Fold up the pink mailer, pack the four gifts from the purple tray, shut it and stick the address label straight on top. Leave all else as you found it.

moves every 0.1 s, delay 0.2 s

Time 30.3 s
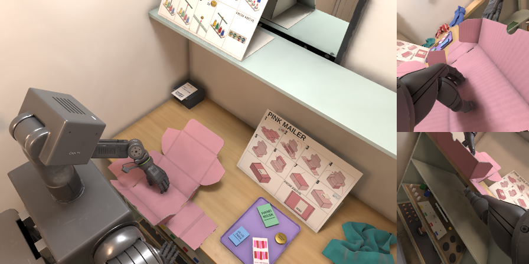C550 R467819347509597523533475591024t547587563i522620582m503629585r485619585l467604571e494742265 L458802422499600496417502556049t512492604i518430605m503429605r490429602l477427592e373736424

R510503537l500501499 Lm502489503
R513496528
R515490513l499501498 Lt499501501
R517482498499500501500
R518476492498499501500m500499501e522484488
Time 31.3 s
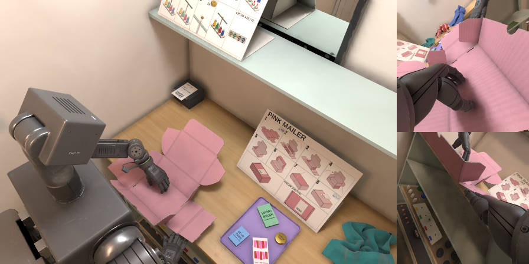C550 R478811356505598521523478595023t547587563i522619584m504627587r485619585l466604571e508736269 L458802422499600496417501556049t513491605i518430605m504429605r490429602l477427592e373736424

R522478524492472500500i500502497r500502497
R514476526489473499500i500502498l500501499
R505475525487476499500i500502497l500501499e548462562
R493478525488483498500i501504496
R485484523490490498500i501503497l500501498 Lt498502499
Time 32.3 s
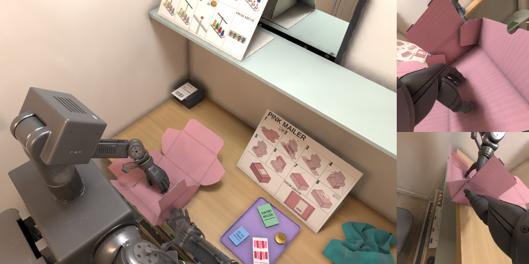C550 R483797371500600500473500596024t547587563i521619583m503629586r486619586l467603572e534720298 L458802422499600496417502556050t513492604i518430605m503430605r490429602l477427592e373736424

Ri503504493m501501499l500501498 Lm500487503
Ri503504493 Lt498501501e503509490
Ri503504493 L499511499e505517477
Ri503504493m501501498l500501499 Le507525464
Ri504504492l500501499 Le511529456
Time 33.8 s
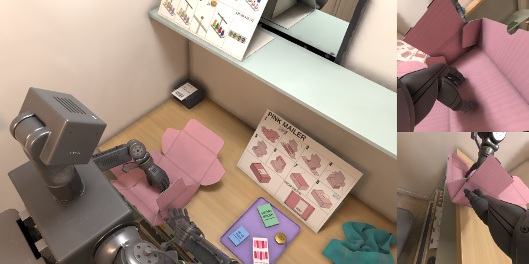C550 R483796371500600500473500596025t547587563i524623574m504627589r485619585l467604571e534720298 L458802422499600496417501556050t513492605i518430605m503430605r490429602l477427592e378749403

R499502492502500500500r500502497
R499505475505500501500i501501500 Lm501484502
R492505457506502501500i501500501
R481500444505505501500i501499502 Lt498501499
R472492444502509501500i501499502e479506442 L508507488499492498500e496501493
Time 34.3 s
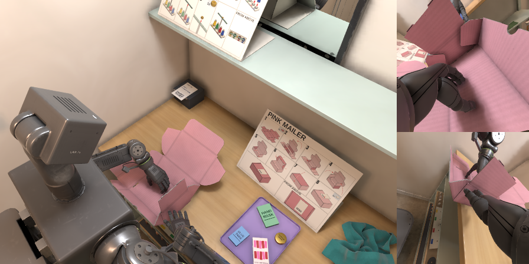C550 R482797364499600504473496596025t547587563i524624575m504627589r486619586l467604571e532721289 L458802422499600496417501556049t513492605i518430605m504430605r490429602l477427592e378749403

R469483452501511500500i500499502e479503452 L524500472499479492500e494505472
R471475475500509500500i499499503 L531489466498472487500m500483502
R476468501i498497504 L525477474497472484500
R476461531500500500500 L506463500496478483500t502497501m499507499
R472455557500496500500i499498502 L484453527496484483500m500513499
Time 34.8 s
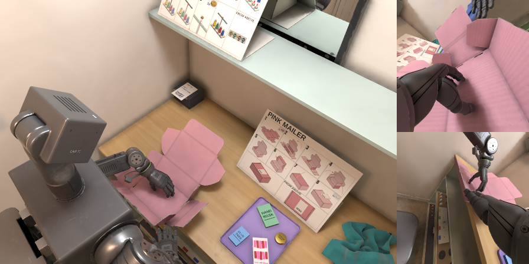C550 R470790349499600507485493599024t547587563i523622579m504627589r486619585l467604571e525723272 L466800413511599495407512534059t510494604i518430605m504414607r490429602l477427592e375751392

R473461557500495500500e503520568 L470449548496488483500m500514498e467484507
R481475539 L464449559496489483500t501500500e469483511
L471453563497488483500t501500500
L482456565499486483500
L493466553500487486500
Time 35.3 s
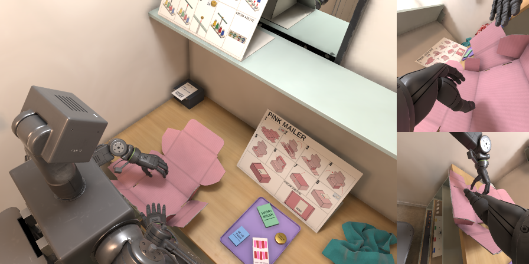C550 R462777367499600506481494598024t547587563i523620581m504627589r486619585l467604571e526729292 L458780431535593494408536514050t512492605i518430605m504429605r490429602l477427592e364745393

R500500498 L498479534
hold
L499498504500498499500
hold
hold
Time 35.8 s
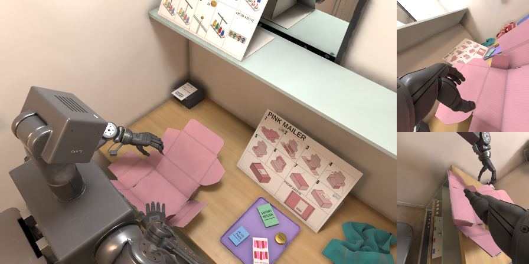C550 R462777366499600507481493598024t547587563i523620581m504627589r486619585l467604571e526729293 L457771445547588498412547503050t512492605i518430605m504429605r490429602l477427592e365745396

hold
hold
R500500498
R500500497 L500500499
hold
hold
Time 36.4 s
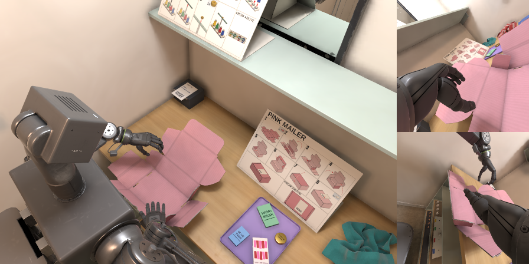C550 R462777366499600507481493598024t547587563i523620581m504627589r486619585l467604571e526729292 L457771445547588498412547502050t512492605i518430605m504429605r490429602l477427592e365745396

hold
hold
Rm500501499r499504496
Rt508494504i499496505m500498502
Rt519473517i498490511m499492507r500497502l500499501
Rt512447532i496477519m499479513r502488511l503494507
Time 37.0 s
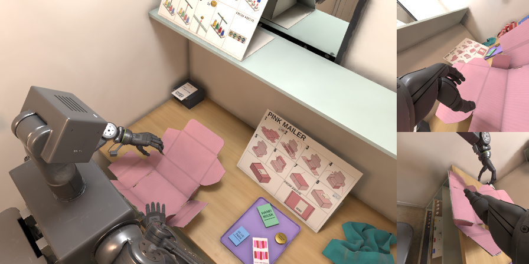C550 R462777366499600507481493598024t548586563i522620582m504627589r485622582l467604571e526729292 L457771445547588498412547502050t512492605i518430605m504429605r490429602l477427592e365745396

Rt485427538i496477517m499469514r504477517l506490511
Rt452424527m500471509r504478514l508488511
Rt453449512i499487506r502483509l507489509
Rt469471500r501489504
Rr500493502l502496503
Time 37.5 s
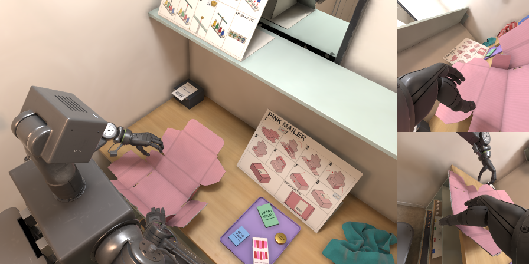C550 R462777366499600507481493598079t526501606i518594602m503591605r489597600l474592583e526729292 L457771445547588498412547502050t512492605i518430605m504429605r490429602l477427592e365745396

Rt495495498
hold
hold
hold
hold
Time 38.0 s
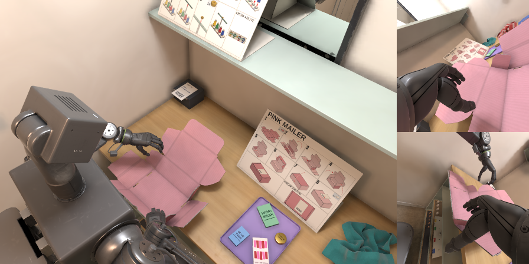C550 R462777366499600507481493598080t513489603i518589604m503589605r489590602l476588586e526729292 L457771445547588498412547502050t512492605i518430605m504429605r490429602l477427592e365745396

Lt507496501i500495500m500499500
Lt530480497i501482497m500488501r500494500l499499500
Lt545460486i503464488m500469499r498479498l497493498
Lt540444470i504461482m500451487r497461490l494484493
Lt511438461i504468480m500459484r496458482l491474483
Lt490453468i502483487r497470482l492476482
Lt486475483i501492492m500491493
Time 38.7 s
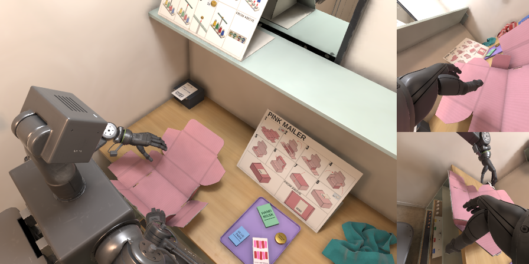C550 R462777366499600507481493598080t513489603i518589604m503589605r489590602l476588586e526729292 L457771445547588498412547502045t561449588i521392593m503391601r487401598l473417588e365745396

Lt489491495m500493493r499495494
Lt495497499i500498498
Li500499499
hold
hold
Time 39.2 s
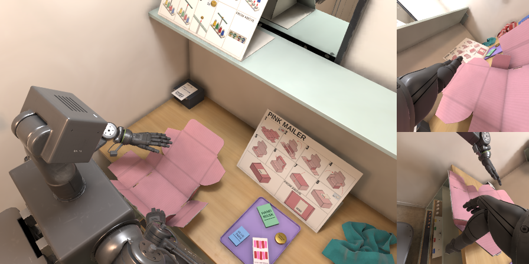C550 R462777366499600507481493598080t513489603i518589604m503589605r489590602l476588586e526729292 L457771445547588498412547502025t548413562i522379581m503372586r485379582l466397572e365745396

Lt501500500
hold
hold
Lt498499500
Lt497499500
hold
hold
Lt501501500
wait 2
Lt501500500
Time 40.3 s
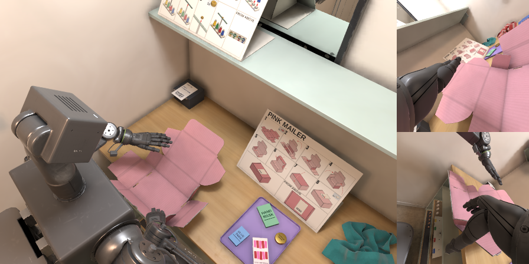C550 R462777366499600507481493598080t513489603i518589604m503589605r489590602l476588586e526729292 L457771445547588498412547502024t546412562i522380581m503371586r485379582l466397572e365745396

hold
hold
hold
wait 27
R504502538498488499500
R508503575496477499500
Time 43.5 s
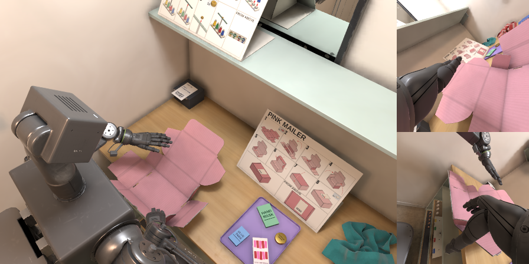C550 R462777366499600507481493598080t513489603i518589604m503589605r489590602l476588586e526729292 L457771445547588498412547502025t547413562i522380581m503371586r485379582l466397572e365745396

R511504600496471498500e515464607
R511504599496472499500
R509507581497478499500
R507510560499483499500
R504521535500490499500 L499498496
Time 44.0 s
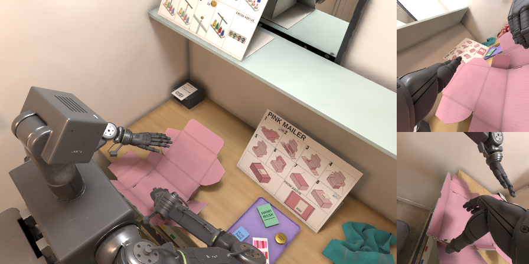C550 R466780396499600501451499587080t513489603i518589604m503589605r489590602l476588586e530717327 L457771445547588498412547502025t547413562i522380581m503371586r485379582l466397572e365745396

R503534517
R502549506
R501556501
R500549500
R500536498 L499501500500501500500
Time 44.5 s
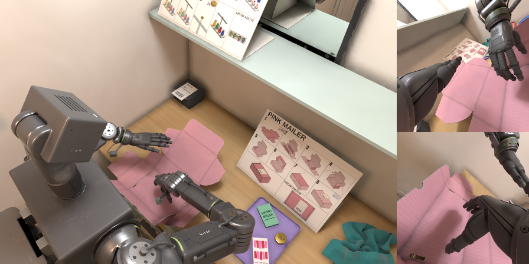C550 R468792408500600499441500581080t513489603i518589604m503589605r489590602l476588586e523719337 L457771444547588498412547502025t547413562i522380581m503371586r485379582l466397572e364745395

R503519495 L496506503500503502500
R507508491 L493513507500505504500
R514505485m500500501 L491519511501507506500
R520504480m500497502 L490521514501508507500
R526503474m500493503 L490521514501508507500
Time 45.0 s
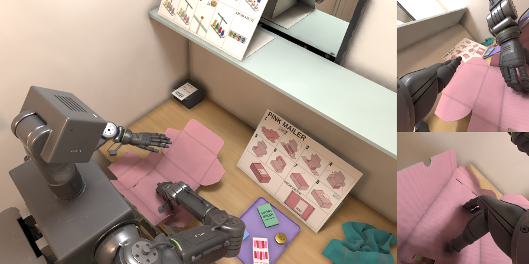C550 R468803407500600501441499581080t513489603i518589604m503594603r489590602l476588586e521723336 L455774446545589497411545506025t547413562i522380581m503371586r485379582l466397572e365744399

R531504469m500492503e521490476 L490521513501508507500
R533504466499502500500i499500500m500490503e521489474 L491521512501508507500
R533504465m500488503 L490521513502508507500
R531504468m499487503 L490521513502508507500
R528504471498501499500m499486503 L490521513502508507500
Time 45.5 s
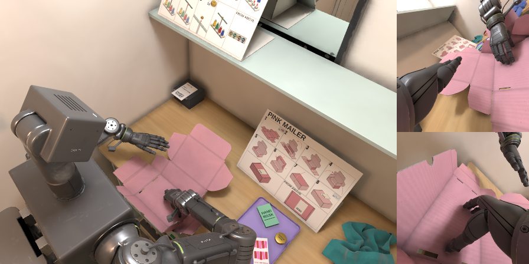C550 R479803397500600502442498581080t512490603i518589604m504596604r489590602l476588586e529719325 L451783452535593493408536517025t547413562i522380581m503371586r485379582l466397572e367743407

R522504477m499486502 L490521513502508508500
R517504482498501499500m499485502 L490521513502508508500
R511506488t501500499m499484502 L490521513502508507500
R506508492m500485503 L491520512502507506500
Rt501501500m500485503 L494514508502505505500e506496514
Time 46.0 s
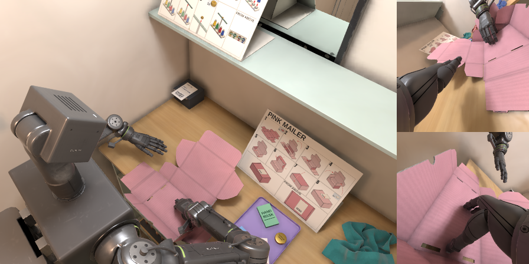C550 R488803388499600502443498582080t512490603i517589604m503593604r489590602l476588586e534716318 L447793458525597492408526529025t547413562i522380581m503371586r485379582l466397572e371741415

Rt501503501
Rt501504502m500485503
Rt501505502 L500499499500500500500
Rm500485503 L500499499
Rt501504500
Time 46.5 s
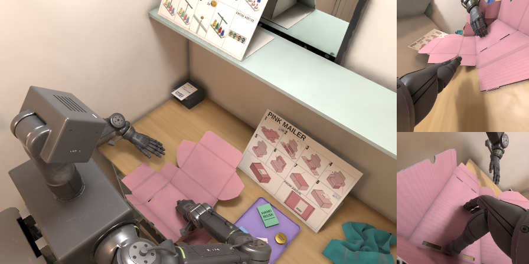C550 R488803388499600502443498582080t513490603i517589604m503591604r489590602l476588586e534716318 L444798461519598493408521534025t547413562i522380581m503371586r485379582l466397572e373740418

Rt501503500m500484503
hold
Rt501504501
Rm500483503
hold
Rm500482503
hold
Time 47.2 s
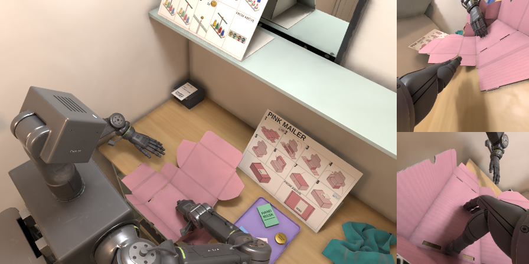C550 R488803388499600503443497582080t513490603i517589604m503591605r489590602l476588586e534716318 L444798461520598492408521534025t547413562i522380581m503371586r485379582l466397572e373740418

hold
Rm501482503
Rt501504501
Rm501481503
hold
hold
Rm500481503
Rm500480503
hold
hold
hold
hold
hold
hold
Rm500480502
Rt500504501
Rm500479502
hold
hold
Rt500504501m501479502
hold
hold
hold
Rm501479501
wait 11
Rm500478502
hold
hold
hold
hold
hold
